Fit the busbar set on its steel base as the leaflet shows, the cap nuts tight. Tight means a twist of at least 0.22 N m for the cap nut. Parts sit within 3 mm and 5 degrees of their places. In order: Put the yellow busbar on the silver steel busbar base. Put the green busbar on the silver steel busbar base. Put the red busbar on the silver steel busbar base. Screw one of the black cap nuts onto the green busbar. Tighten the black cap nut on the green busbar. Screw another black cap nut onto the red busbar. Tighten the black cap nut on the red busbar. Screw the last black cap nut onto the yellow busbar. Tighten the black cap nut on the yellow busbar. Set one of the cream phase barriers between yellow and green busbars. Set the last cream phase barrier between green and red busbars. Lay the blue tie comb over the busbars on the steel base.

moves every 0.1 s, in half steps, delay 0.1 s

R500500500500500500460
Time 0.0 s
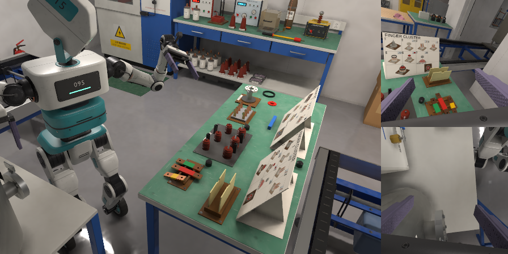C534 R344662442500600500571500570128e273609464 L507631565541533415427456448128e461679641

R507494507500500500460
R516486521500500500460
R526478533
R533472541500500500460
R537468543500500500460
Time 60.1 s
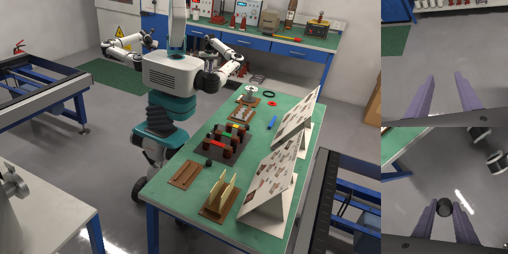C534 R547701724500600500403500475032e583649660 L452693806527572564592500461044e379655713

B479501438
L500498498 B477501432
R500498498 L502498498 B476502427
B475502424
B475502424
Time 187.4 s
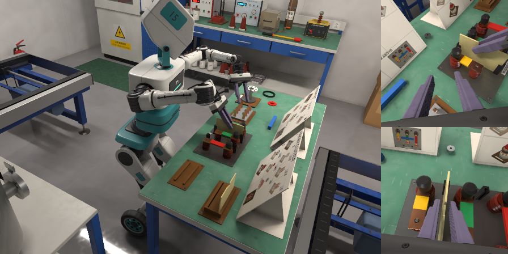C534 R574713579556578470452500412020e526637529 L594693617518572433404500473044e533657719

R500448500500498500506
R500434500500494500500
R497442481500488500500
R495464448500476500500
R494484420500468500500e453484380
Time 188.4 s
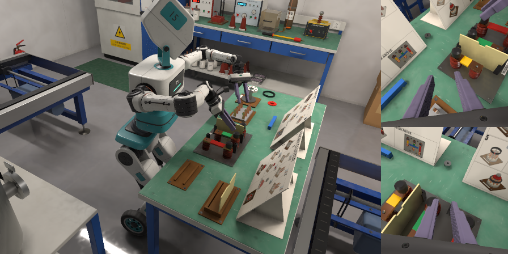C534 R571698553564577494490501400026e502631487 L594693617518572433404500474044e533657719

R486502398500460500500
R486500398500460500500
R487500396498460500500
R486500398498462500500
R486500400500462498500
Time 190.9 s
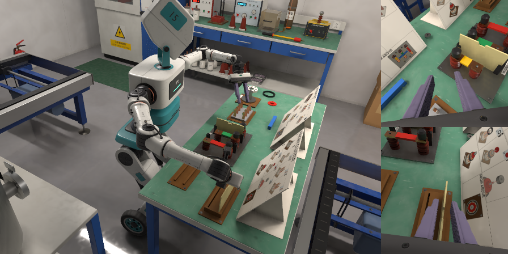C534 R556706464532575558588500452026e471654465 L594693617518572433404500473044e534657719

R500534500
R502524500
R500512500
hold
hold
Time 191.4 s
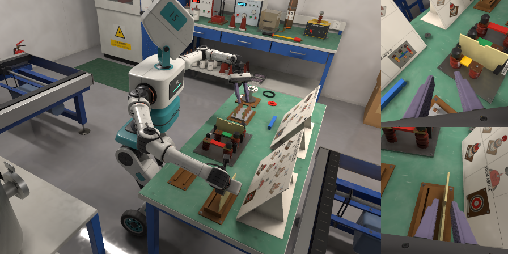C534 R556713464532575558588500452026e472656465 L594693617518572433404500473044e534657719

R500500500500500500474
hold
hold
hold
hold
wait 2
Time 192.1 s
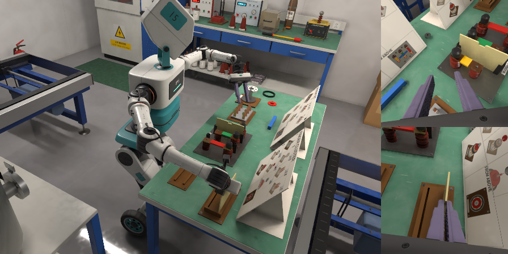C534 R556713464532575558588500452004e472656465 L594693617518572433404500473044e534657719

hold
R500482500
R500462500
R501446506500504500500e486476497
R503440515500512500500e467472494
R505430529500524500500e443470490
R505426542502532500500
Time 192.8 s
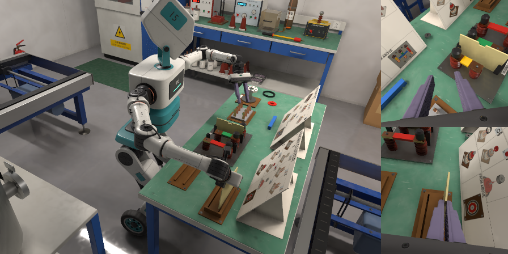C534 R557701466535575555584500446004e464650464 L594693617518572433404500474044e534657719

R507428552502536498500
R508438558502538498500
R506452566502538500500
R505464572502536500500
R506474578502536500500
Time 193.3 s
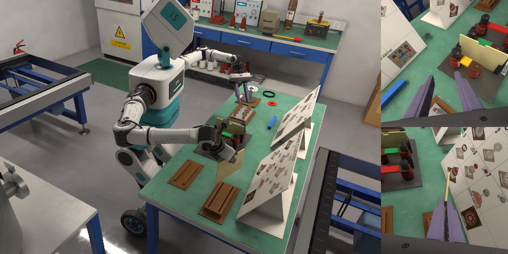C534 R559685482553575540561500420004e449647463 L594693617518572433404500474044e534657719

R506484580502536500500
R505492584502538500500
R505496586502538500500
R502498588502536500500e530472503
R503500586502536500500e546460506
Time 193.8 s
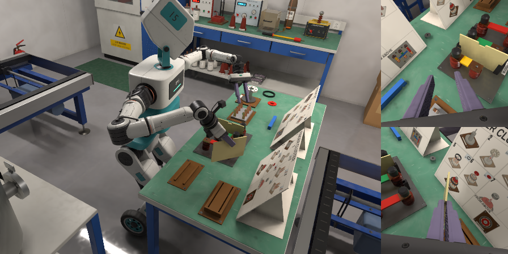C534 R560682504563575519529499404004e450644464 L594693617518572433404500474044e534657719

R503500586502538500500
R503500586502538500500
R503500586502538500500
R503500586502538500500
R503504586502538500500e622430577
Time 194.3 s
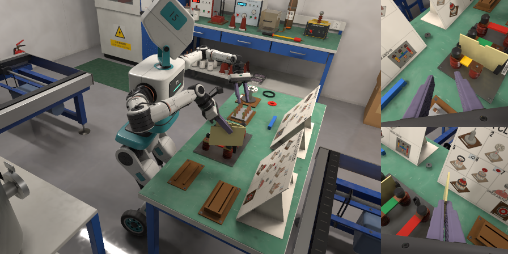C534 R561682525566575499498500400004e468632468 L594693617518572433404500473044e534657719

R501506586500538500500
R499514585500538500500
R499522583502536498500
R499534571502532498500
R498542555500526500500
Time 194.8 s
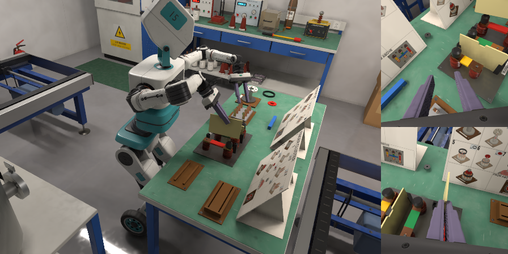C534 R561686550561575474461500408004e505617500 L594693617518572433404500473044e534657719

R499546530500514500500e542508557
R500542510
R500526500
hold
hold
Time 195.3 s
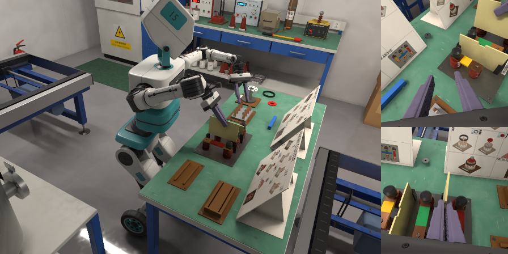C534 R561696556559575468453500412004e512619507 L594693617518572433404500473044e533657719

hold
R500506502500502500500
R500512502
R500520502
R500524500
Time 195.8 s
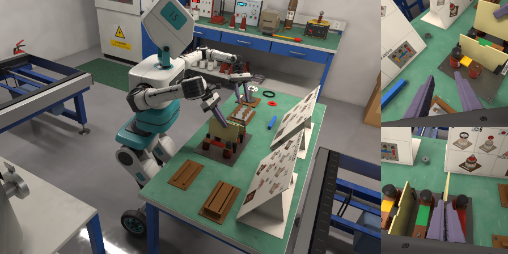C534 R561697556558575468452500412004e512620508 L594693617518572433404500473044e533657719

R500534500
R500542502
R500544500
R500544500
R498536500e510514510
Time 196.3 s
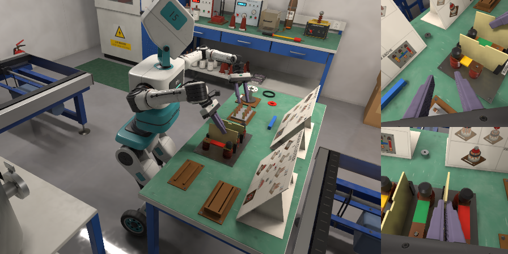C534 R561709556558575468452500412004e517627510 L594693617518572433404500473044e533657719

R498524500
R500512502
hold
hold
R500502500500500500516 L518508501500482500497
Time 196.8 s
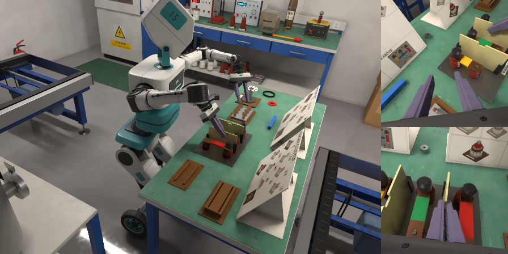C534 R561712556558575468452500412004e518628511 L594693617518572433404500473044e533657719

R500498500 L538516503500462500500
R500482500 L556524506502444500500
R500460500 L565528510502432498500
R500436500 L569528511500428498500e532504479
R499424496500502500523 L569528513500426498500e547504466
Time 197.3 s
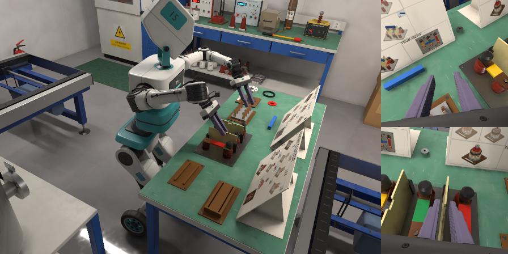C534 R561704556558575468452500412020e515624509 L608700619549572451429500429041e538658716

R500434478 L569526513500424498500
R500454457498500498500 L567526514500424498500
R499474437498500498500 L566528516501424496500
R500488425 L564528518501424496500
R499496418498502500500e449502436 L562530517500424498500
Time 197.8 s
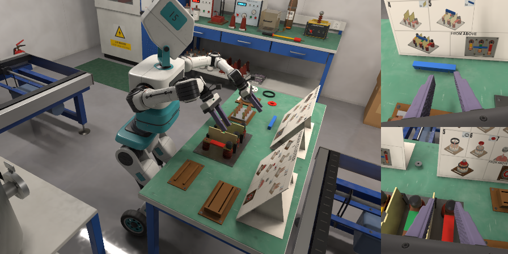C534 R561693544559574467451500413043e504620496 L626707623570571494491500400041e555663698

R499500416498502498500e444506437 L558530517500424500500
R499500408e433514431 L554530518502426498500
R497500404498502498500 L550530515502426498500
R498500424 L545528512502432500500e530506379
R499500449 L539526511500438500500e521492384
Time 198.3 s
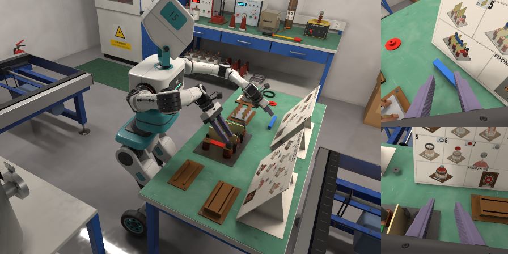C534 R560693520560572466450500413043e487624479 L641715627558571539556500417041e567667667

R499498471 L534520512500444498500e510492388
R498500487 L529516507500454498500
L520514504500466500500
L510508502500484500500
L502502500500496500500
